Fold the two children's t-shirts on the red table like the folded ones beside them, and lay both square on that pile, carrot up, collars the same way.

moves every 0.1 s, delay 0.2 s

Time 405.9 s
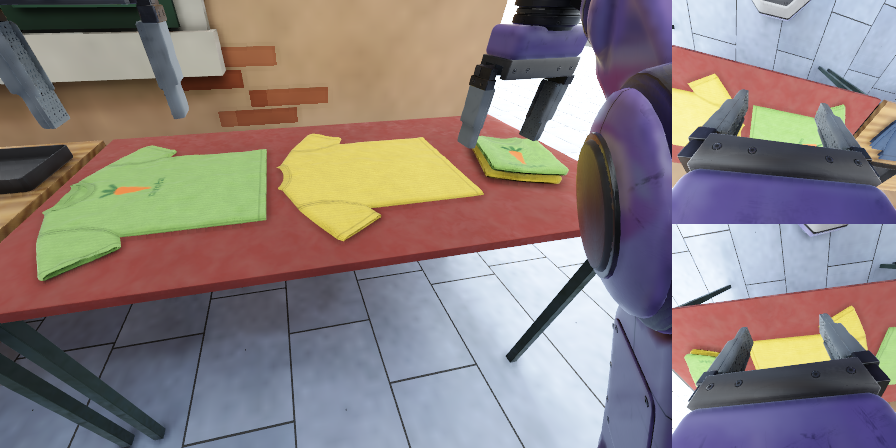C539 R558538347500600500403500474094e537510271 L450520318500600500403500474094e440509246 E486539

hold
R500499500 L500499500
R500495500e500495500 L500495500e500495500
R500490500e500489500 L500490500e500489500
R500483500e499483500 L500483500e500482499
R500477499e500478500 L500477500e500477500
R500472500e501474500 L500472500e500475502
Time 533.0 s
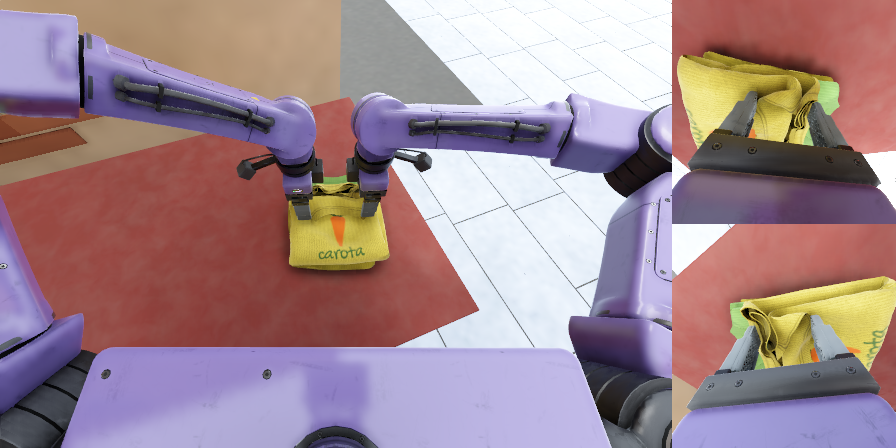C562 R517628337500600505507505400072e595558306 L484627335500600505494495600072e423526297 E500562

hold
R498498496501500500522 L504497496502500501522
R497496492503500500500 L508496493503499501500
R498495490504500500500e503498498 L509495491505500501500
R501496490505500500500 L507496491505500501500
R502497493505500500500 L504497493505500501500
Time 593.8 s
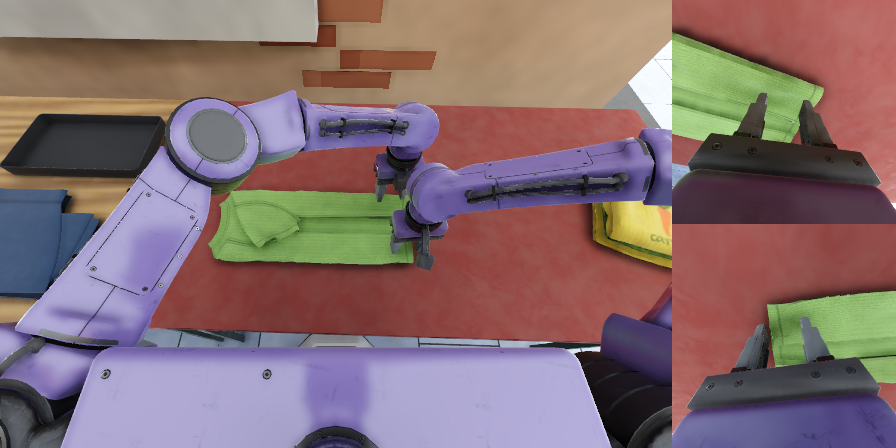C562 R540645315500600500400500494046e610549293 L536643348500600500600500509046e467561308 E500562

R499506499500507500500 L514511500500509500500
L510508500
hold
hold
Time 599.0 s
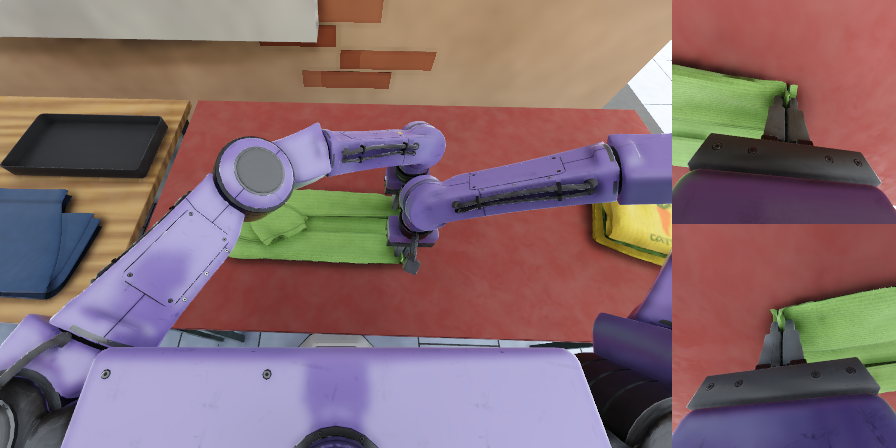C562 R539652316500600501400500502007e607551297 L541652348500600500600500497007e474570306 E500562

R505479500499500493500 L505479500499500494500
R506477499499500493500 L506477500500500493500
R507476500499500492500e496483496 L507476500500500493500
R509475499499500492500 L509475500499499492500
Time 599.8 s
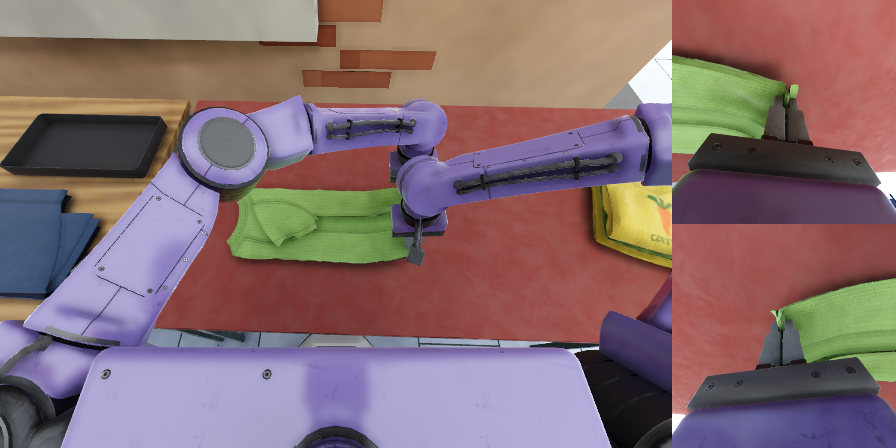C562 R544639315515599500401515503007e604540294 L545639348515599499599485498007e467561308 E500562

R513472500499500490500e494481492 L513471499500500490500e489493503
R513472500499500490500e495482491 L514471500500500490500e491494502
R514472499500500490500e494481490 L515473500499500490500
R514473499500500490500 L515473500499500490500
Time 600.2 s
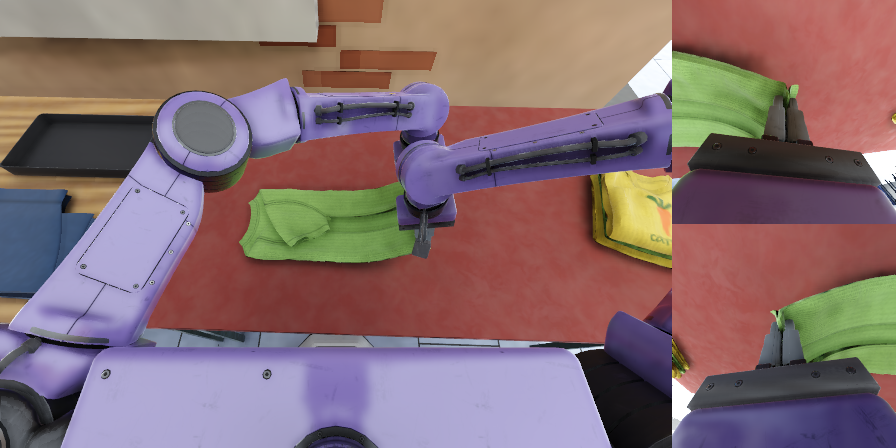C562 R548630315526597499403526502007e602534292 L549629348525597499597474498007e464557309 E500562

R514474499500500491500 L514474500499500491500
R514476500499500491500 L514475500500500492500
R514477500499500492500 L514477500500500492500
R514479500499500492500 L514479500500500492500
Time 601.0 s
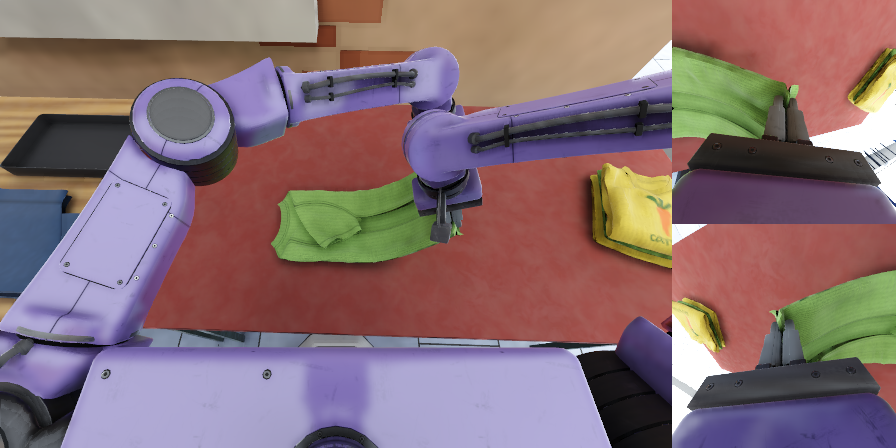C562 R557613315544590499410544502006e599523284 L559613348544590498590456498007e461554309 E500562

hold
L500500500500500499500
R500500500500500499500 L500500500
hold
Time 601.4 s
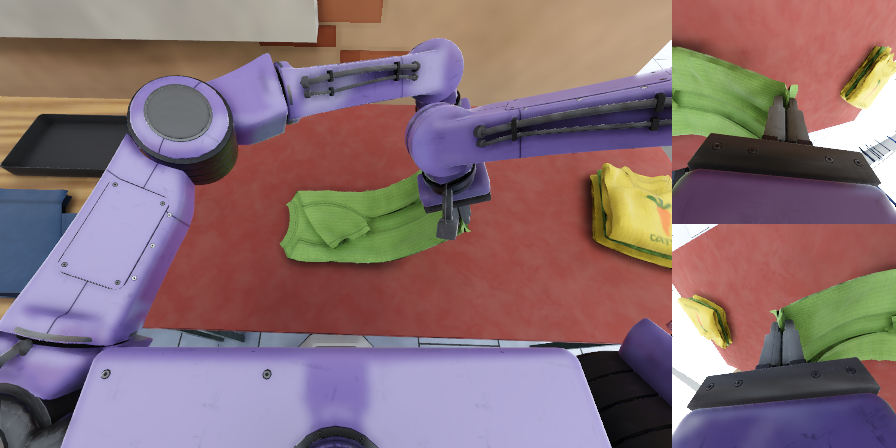C562 R559610315547588499412547502006e599521282 L561610348546589498589454498007e462554309 E500562

hold
Re505507503
Re514519508
Re521531512
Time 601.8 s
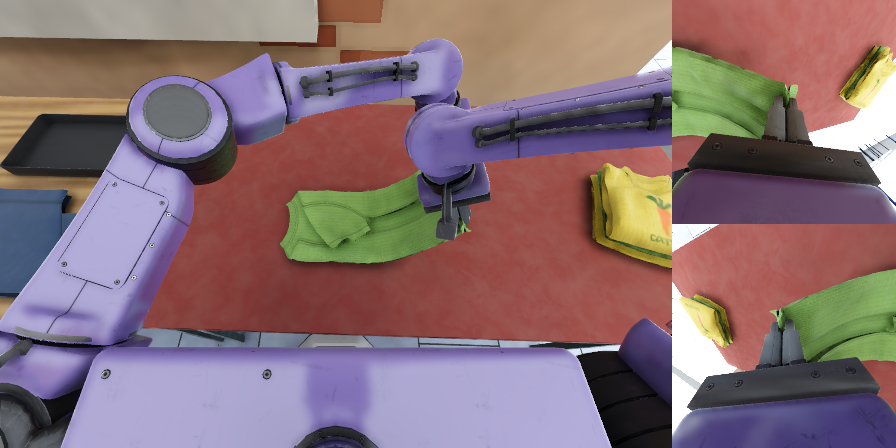C562 R559610315547588499412547502006e599521282 L561610348547588498588453498007e461554309 E500562

Re523537514
Re522539514
Re519538513
R497499500500500500500e513529510 L496499500
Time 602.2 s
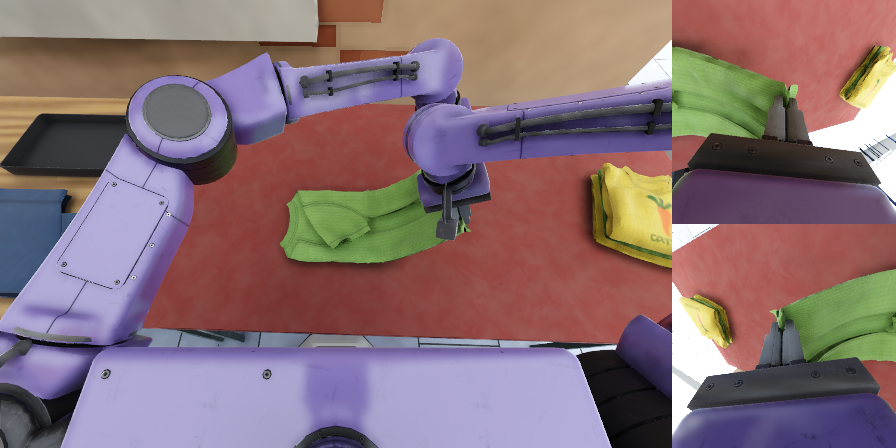C562 R559610315547588499412547502006e604529286 L561610348547588498588453498007e461554309 E500562

R491498500500500501500e503515508 L491497500500500501500
R486497501500500502500e495504507 L485495501500500502500
R482497501500500502500e490498508 L481494501500500503500
R480497501500500503500 L479495500500500504500
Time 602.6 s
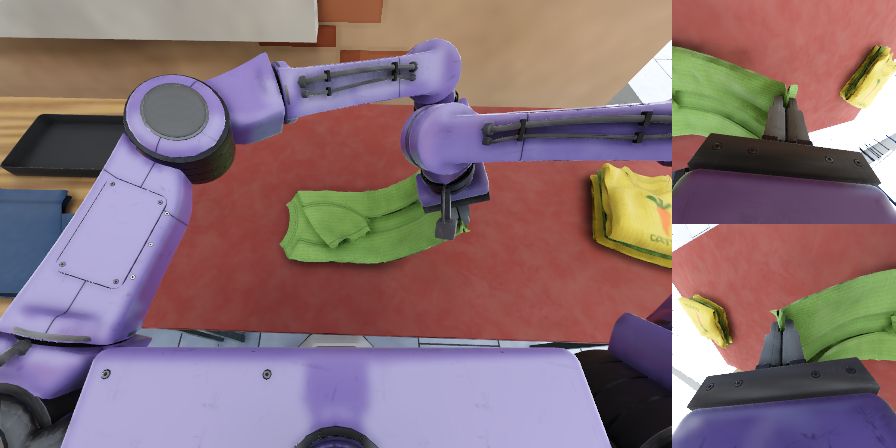C562 R558610315546589499411546502006e609540289 L560610348547588498588453498007e460553309 E500562

R479497501500500503500 L479496501500500504500
R478498501500500504500 L478498500500500504500
R477499501500500504500 L477498501500500504500
R475500501500501504500e488499510 L475499501500500504500
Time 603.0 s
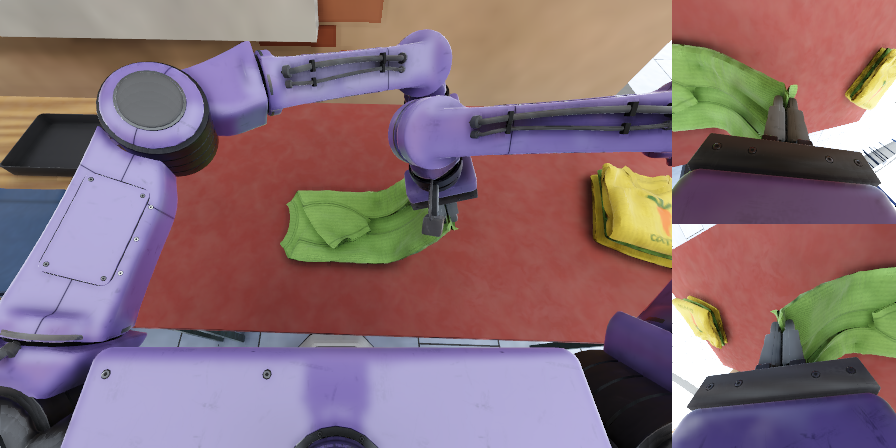C562 R552609315544590499410544502006e606539292 L553608348543590499590457498007e456550309 E500562

R474500501500501504500e486501511 L473500501500500504500
R473502501e483501513 L472502501
R473504501500500502500 L472504501e476499503
R471507501 L471508501e473501503
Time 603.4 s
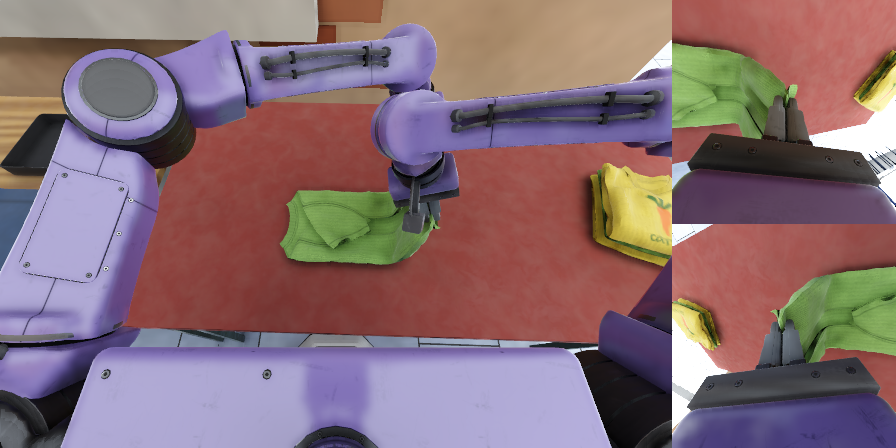C562 R544609316540592499408540503006e601538295 L545608348539592499592461498007e450547310 E500562

R470511501 L470511501e472502502
R470514501 L469515500e472502501
R470517500 L469517500e473505501
R470518500500500500500 L469519500e472508501
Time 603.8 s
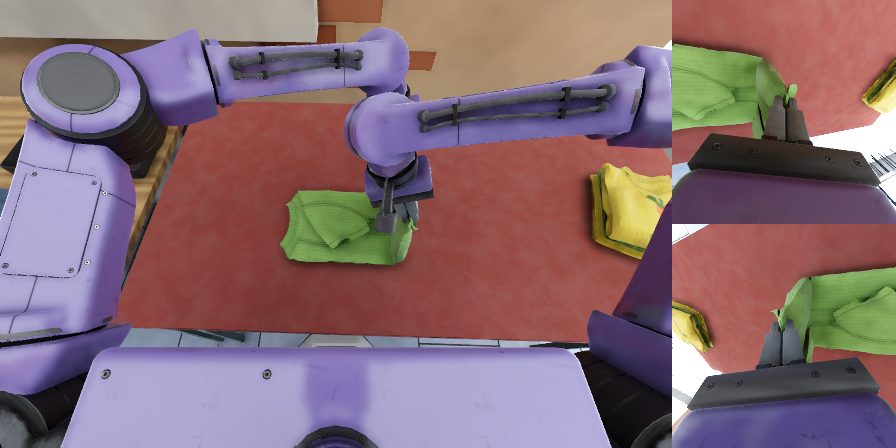C562 R534611316538592499408538503006e593538300 L536610349538592499592462498007e441547310 E500562

R470519500500500498500 L470519501500500499500
R469520501500500496500 L469519501500500496500
R469521501500500492500 L469520501500500492500
R469521501500500490500e447509511 L468522501499500490500
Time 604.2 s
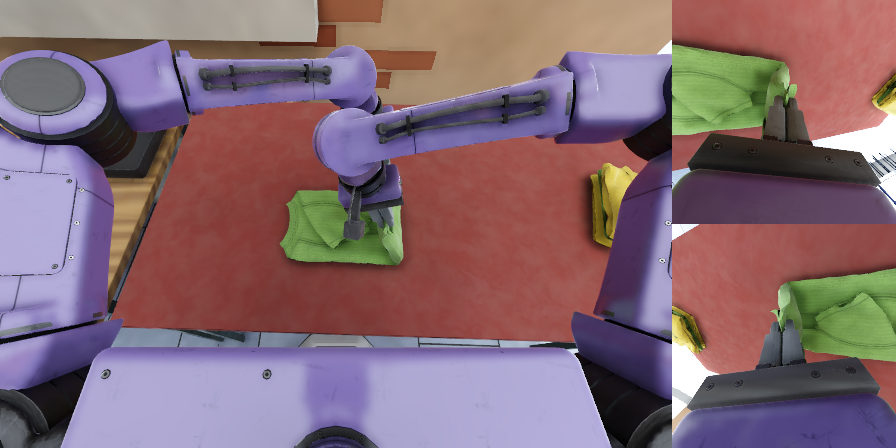C562 R524616316539592498408539503006e582541306 L525616349538592499592462498007e432549311 E500562

R469523501500500489500e444513509 L469523501499500488500
R470524501500499489500e445516506 L470524501499500488500
R471524501500499489500e445517502 L472524501500500488500
R473523500500500489500e448521500 L473523501500500489500
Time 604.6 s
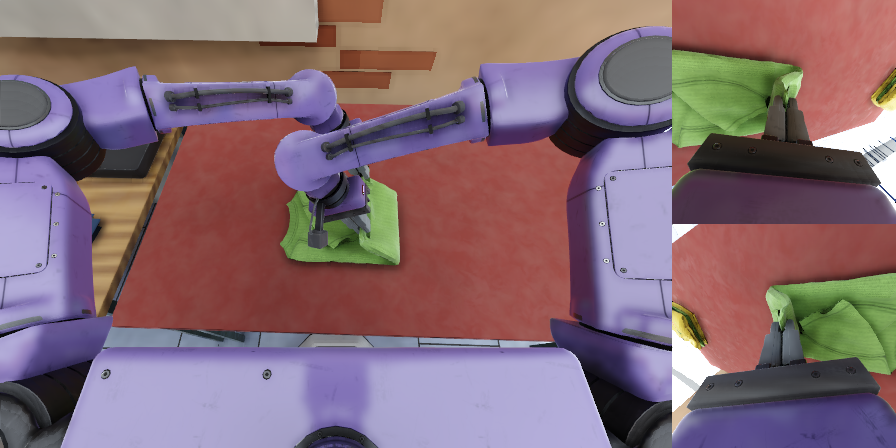C562 R514624317548588498412548503006e565543309 L515623349547588499588453498007e419555309 E500562

R474522500500500489500e452523497 L474522500500500489500
R476521500500500491500e456522495 L475521500500500490500
R478520501500500492500e461521493 L477520500500500492500
R480518501500500494500e466521493 L479518501500500494500
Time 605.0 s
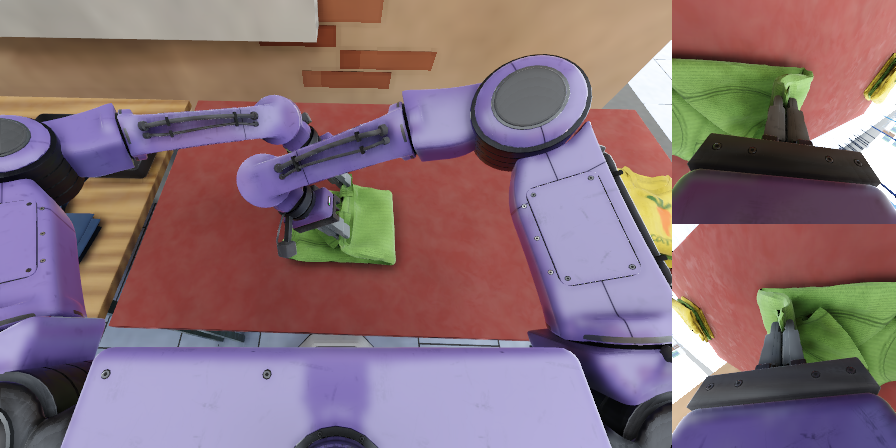C562 R503632317561580498421561502006e543552309 L505632349560580498580440498007e404567304 E500562

R481517501500499495500 L482517500499500495500
R483516500500499496500 L483516500499500495500
R484515500500500496500e480525494 L484515500500500496500
R485513500500500497500e487530497 L485514501500500496500
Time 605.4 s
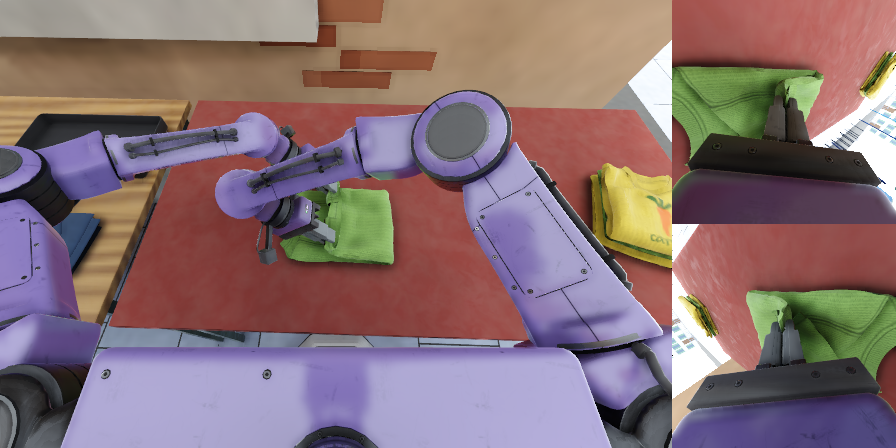C562 R497639317566575498425566502006e532559307 L498638350566575498575434498007e398573301 E500562

R486513500500500497500e492537499 L486513501500500497500
R488512500500500497500e496541498 L488512501500500497500
R490511500500500497500e496543497 L489510500500500497500
R492509500e498535496 L492508500500500497500
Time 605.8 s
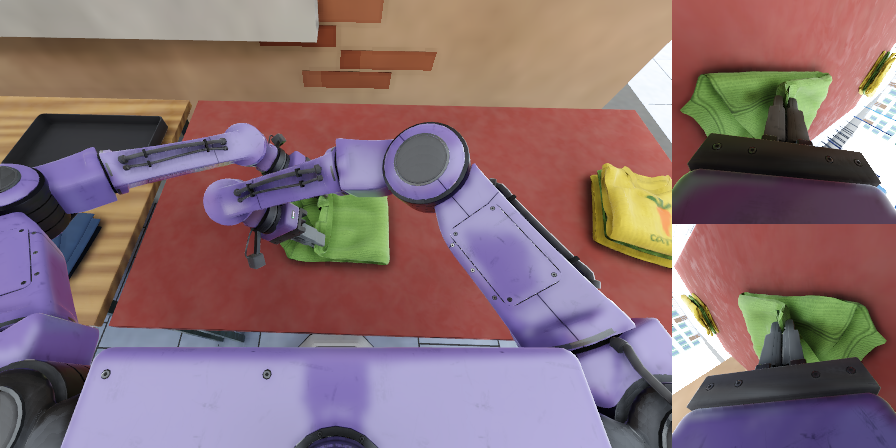C562 R492643317569572497428569502006e529566306 L493642350568573498573431498007e396576299 E500562

Re499520497 L495504500
R498502501501499499500
hold
R500500500
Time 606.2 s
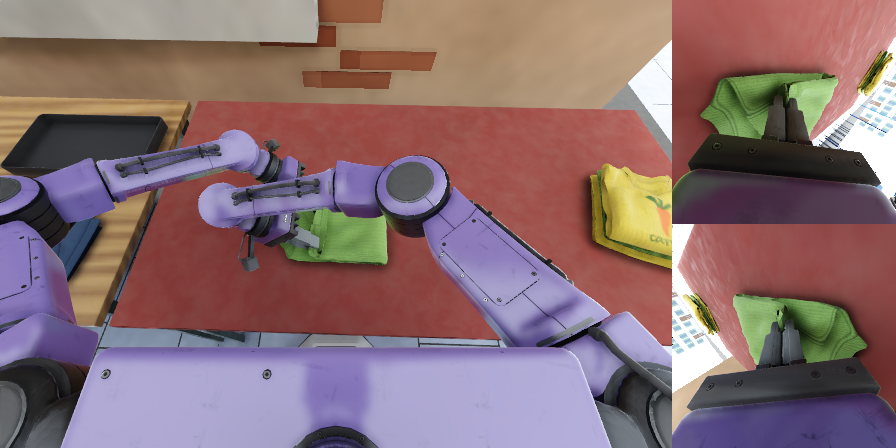C562 R489646317571571497429571502006e528579305 L490646350571571498571429498007e394579297 E500562

hold
R500499500500500501540 L500499500500500501540
R501496500500500504540 L501497500500500504540
R501493499500501508539e517491510 L501495501500500508540
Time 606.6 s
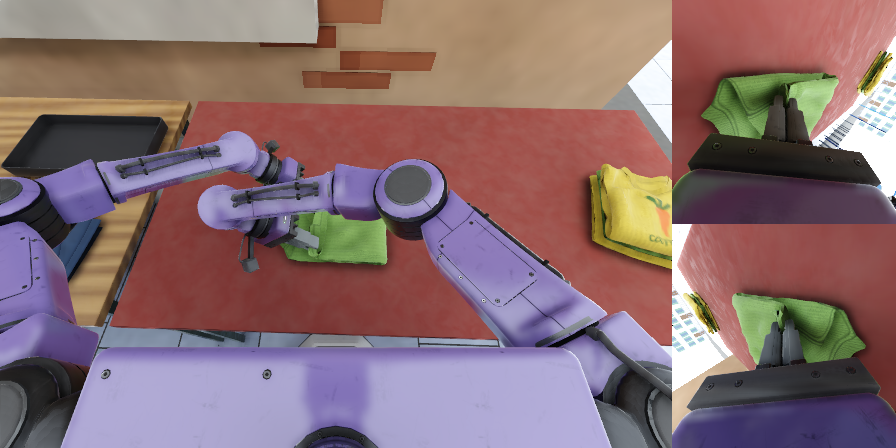C562 R489647317571570498430571502006e527579304 L490646350571571498571429498007e394579296 E500562

R501493499500500511500e522488512 L501495501500500511513
R501494499500500514500e526488513 L500496501501500513500
R501497500500500516500e532497513 L501498500501500515500
R501499500500500518500 L501499500501500517500
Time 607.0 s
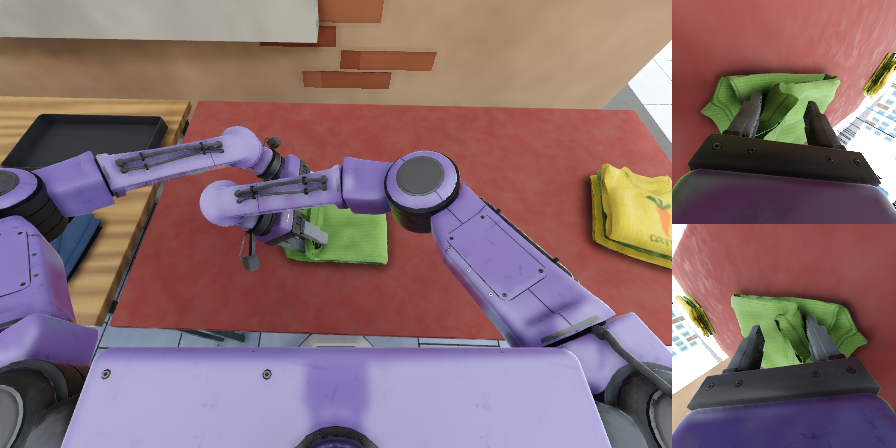C562 R489645317566575498425566502060e532577307 L490644350566575498575434498060e395576298 E500562

R502501500501501519500 L502501500500500519500
R503501500501501519500 L502501501500500520500e526479515
R503501500501500519500 L502501501501500520500
R502502500500500519500e543523503 L502501500501500520500
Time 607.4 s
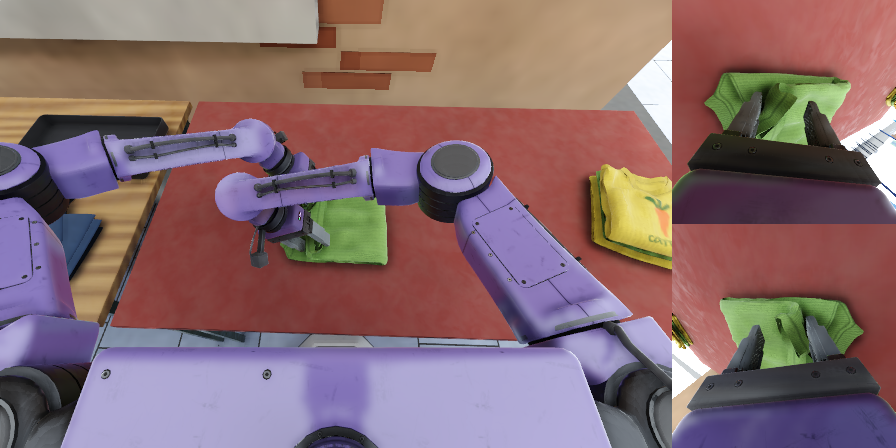C562 R489645317550587498413550502060e543578311 L491645350551586499586449498060e401568302 E500562

R502502500500500519500 L502501500501500520500
R502502500501500519500 L502502500501500520500
R502502500501500519500 L501502500501500519500
R500502500501500519500e536526492 L500502500501500519500
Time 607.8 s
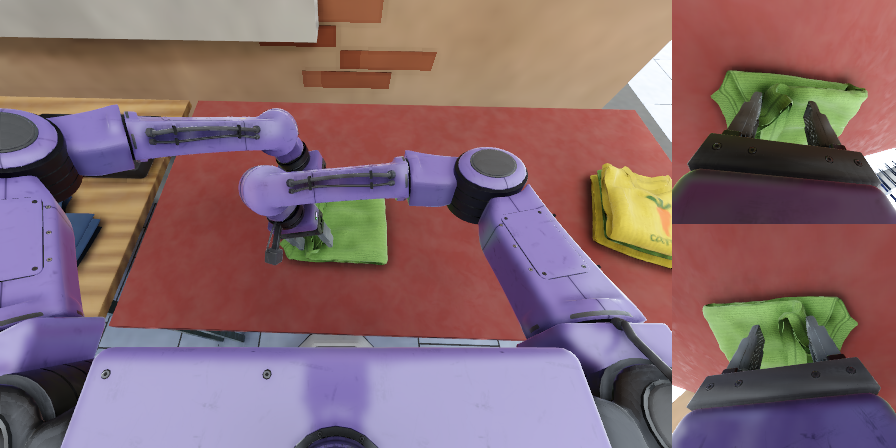C562 R490644317530596499405530503060e557583313 L491644350530595499595470497060e410561307 E500562

R498503500501500518500 L498502500501500518500
R496503500501500518500 L496502500501500518500
R495503500501500517500 L495502500500500518500
R494502500500500516500e523523487 L494502500500500517500
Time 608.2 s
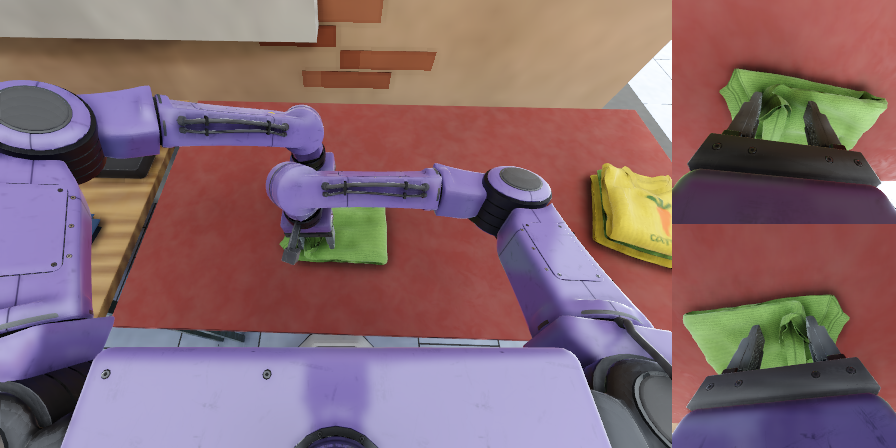C562 R490645317508600500400508503060e569592311 L491645350508600500600492497060e422555310 E500562

R493502500500500512500 L493502500500500513500
R491502500500500508500 L490502500500500508500
R487502500500500505500 L487501500500500504500
R484501500 L484501500
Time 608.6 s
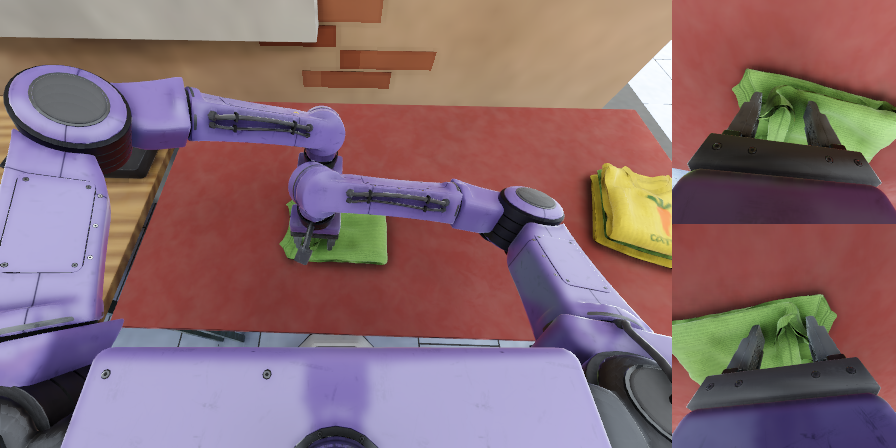C562 R488646317489599500401489503060e577599307 L489646350489599500599511497060e431553311 E500562

R482501501e485503501 L482501501500500501500
R481501501e483502502 L482501501
R481501500e482503501 L481501501500500501500
R480501500500500501500 L480501500
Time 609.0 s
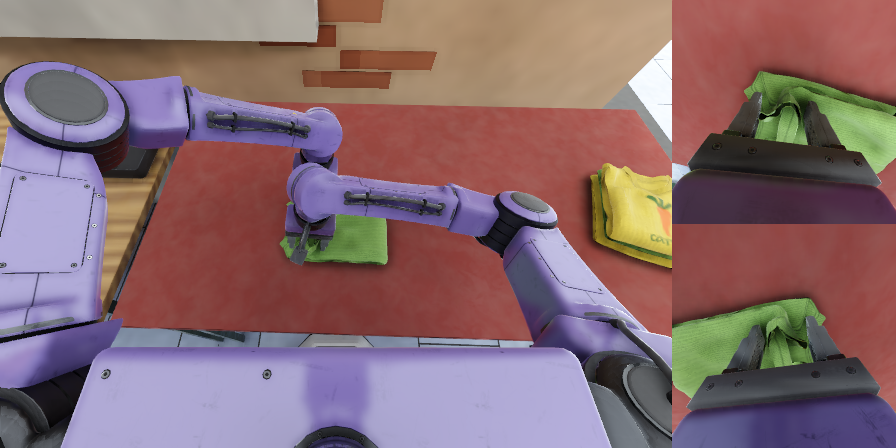C562 R483646318485599500401485503060e573601307 L484646350485599500599515497060e429552311 E500562

R480501500 L479502500
R479501501 L479502500e482501496
R478501501 L478502501e482502496
R477501501 L477501501e481501495
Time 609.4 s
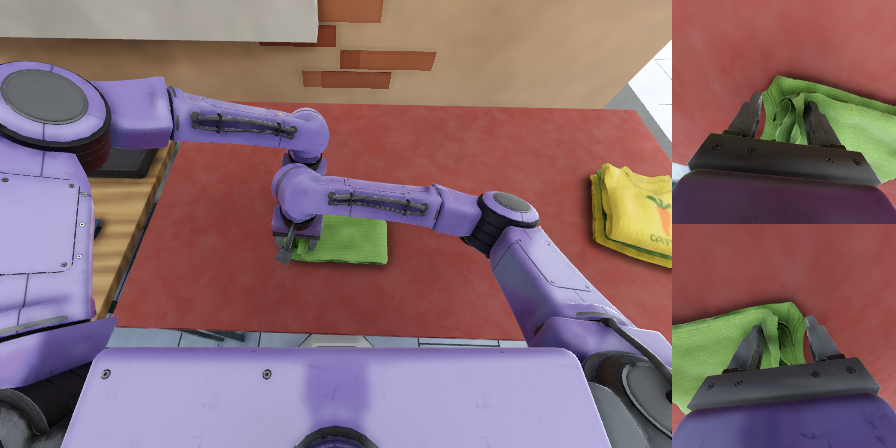C562 R477647318485599500401485503060e568601307 L478647351485599500599515497060e426551310 E500562

R477502501 L477501501e483499495
R479501500 L479501500e484499495
R483501500 L483501500
R488500500 L488500500
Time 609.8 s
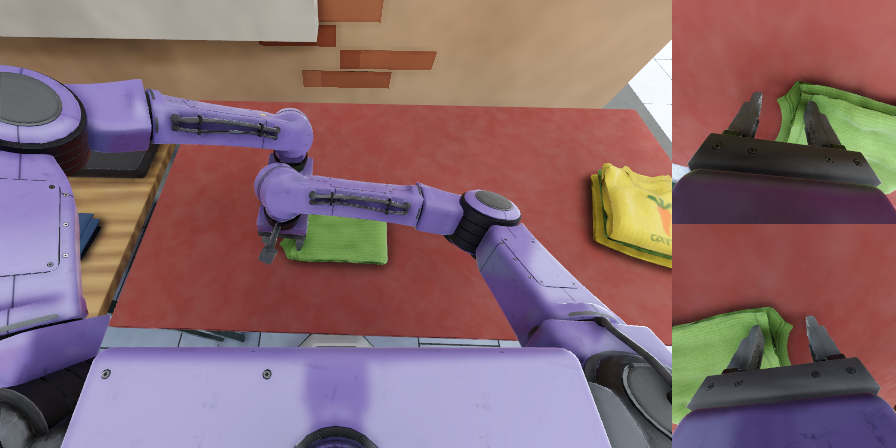C562 R470647318484599500401484503060e561601308 L470647351485599500599515497060e420551308 E500562

R495496501501500498500 L495496500500500499500
R501491500501500497500 L501492500500500497500
R507485500500500495500e498490504 L507486500500500495500
R510483499500500495500 L510483500500500495500
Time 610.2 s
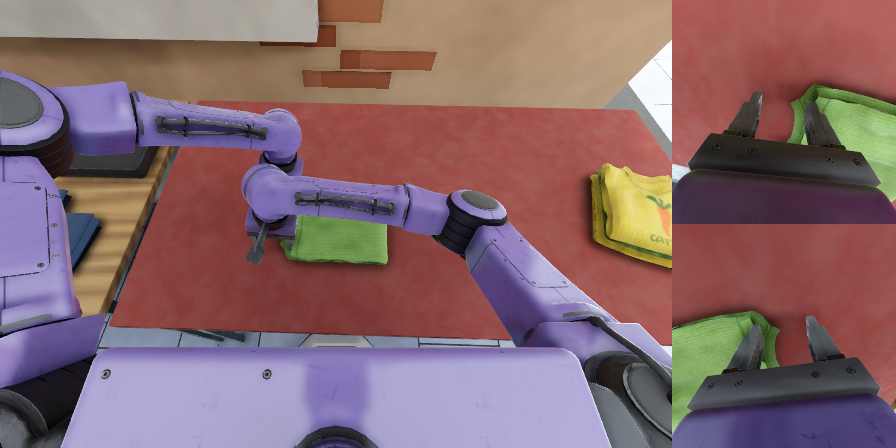C562 R465647318485599500401485503060e556600307 L466647351485599500599515497060e416551307 E500562

R512484499500500495500 L513484500500500495500
R514488499500500495500 L515488499500500495500
R517493499499500495500 L517493499500500495500
R519498500499500495500 L519497499500500496500
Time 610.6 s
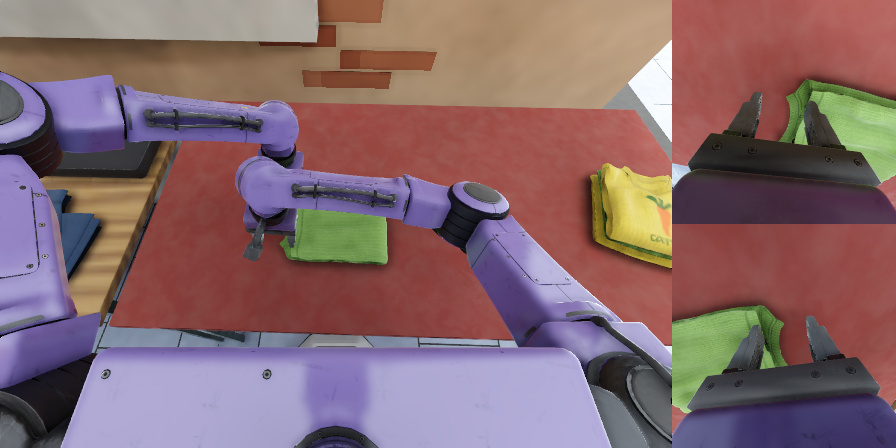C562 R468642318490600501401490503060e556596309 L468643351490600500599510497060e414549306 E500562

R522500500500500496500e514497502 L521500499500500496500
R524502499500500496500e517499501 L524502499500500496500
R527502499500500496500e520500500 L527502499500500496500
R527503498e520499500 L527503499500500496500
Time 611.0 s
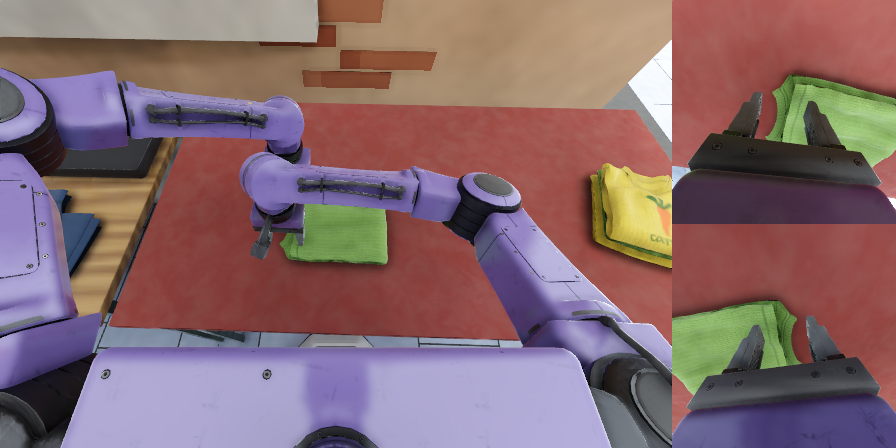C562 R473641318496600500400496503060e559593311 L474641351495600500600505497060e416549307 E500562

R519502499e514499500 L519502499
Re507500500
R503500500500500499500 L503500500
hold
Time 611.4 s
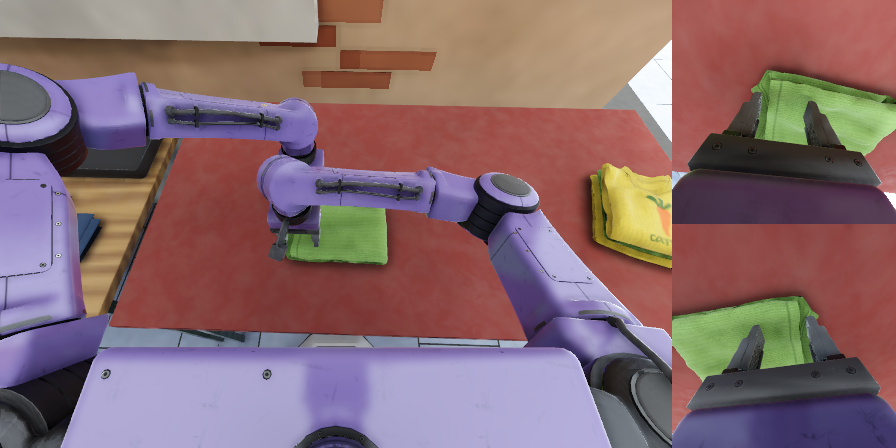C562 R482642317499600500400499503060e566593311 L483642350499600500600501497060e420551309 E500562

hold
hold
R502506500 L503506499
R505516501499501499500 L506515497
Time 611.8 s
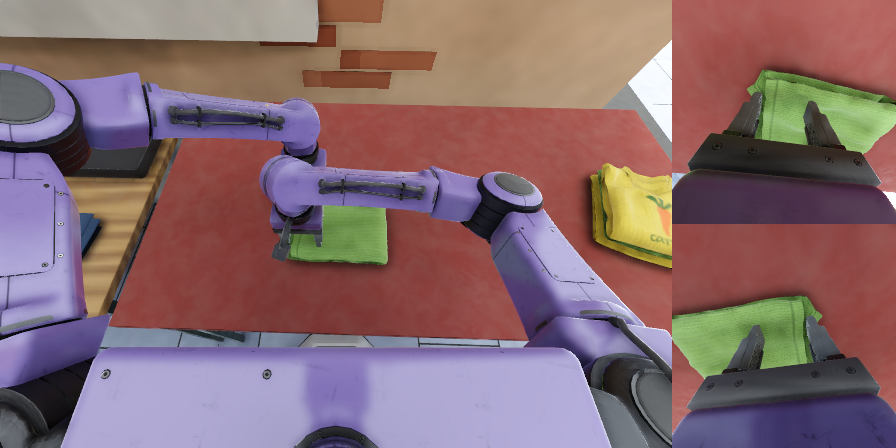C562 R483642317500600500400500503060e567593311 L484642351500600500600500497060e421551309 E500562

R507524502 L507523496
R505526502 L505526497
R503523501 L502523498
R500519500 L500519499500501500500
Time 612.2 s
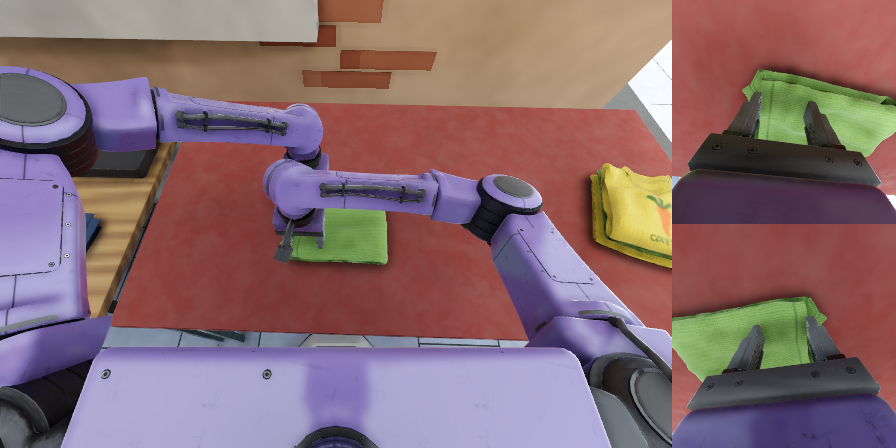C562 R484646318500600500400501503060e567595310 L485646350500600500600500497060e422552310 E500562

R500515499 L499515500
R500511499 L499511500
R500508500 L499508500
R500506500 L499506500
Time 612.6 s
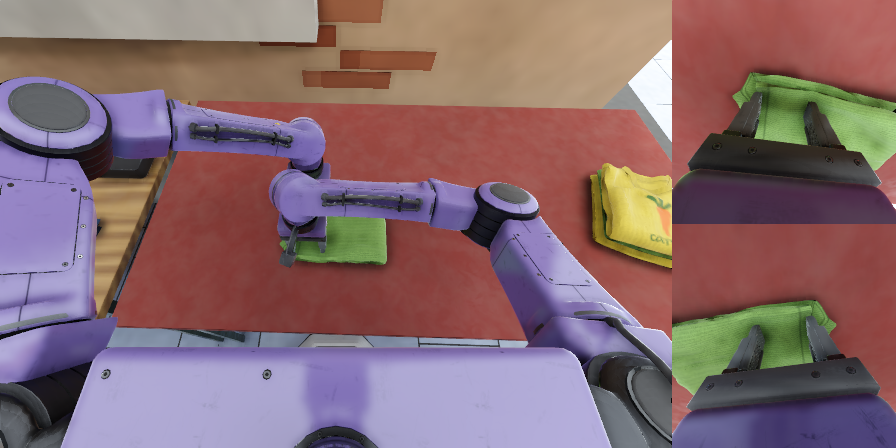C562 R484652318501600500400501504060e567597309 L486652350500600500600500497060e424556311 E500562

R500504500 L499505500
hold
L499504500
hold
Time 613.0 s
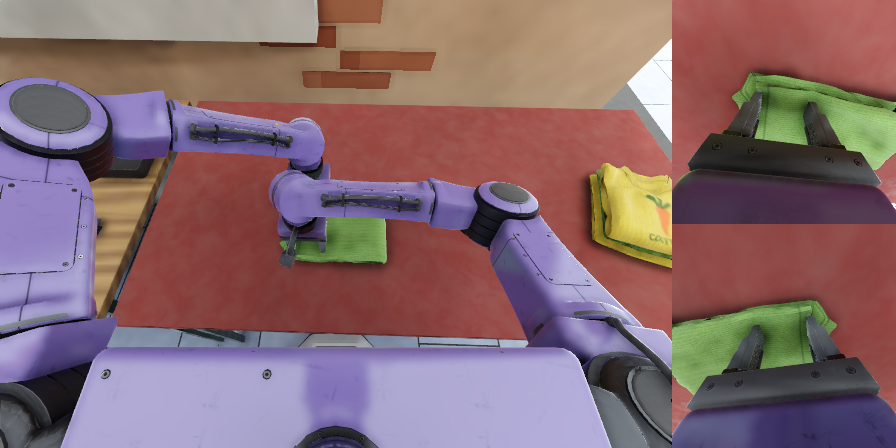C562 R484652319501600500400501504060e567597310 L486652350501600500600499497060e423556311 E500562

hold
L499505500
R500504500499500501492 L499505500499500501492
L499504500
L499504500499500501492
R500503500
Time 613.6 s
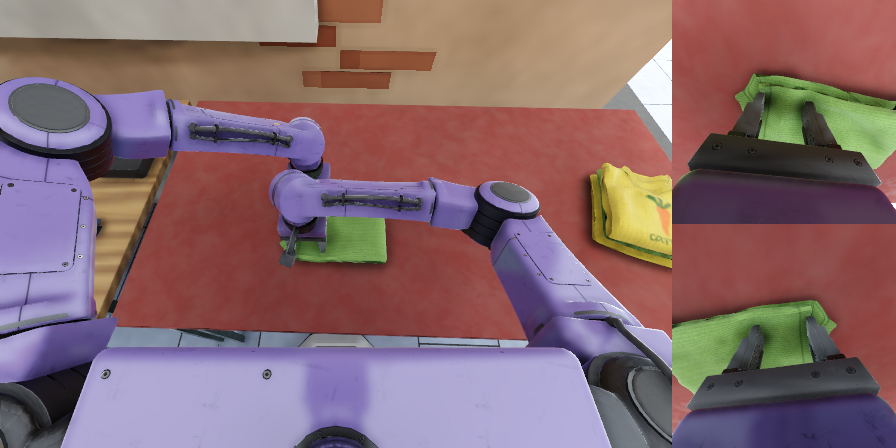C562 R484652318500600500400500503060e567597310 L486652350501600500600499497052e423555311 E500562

R500503500500500500500 L498504500500500501492
R500503500500500500492
R500504500 L498504500500500501492
R500504500499500500492
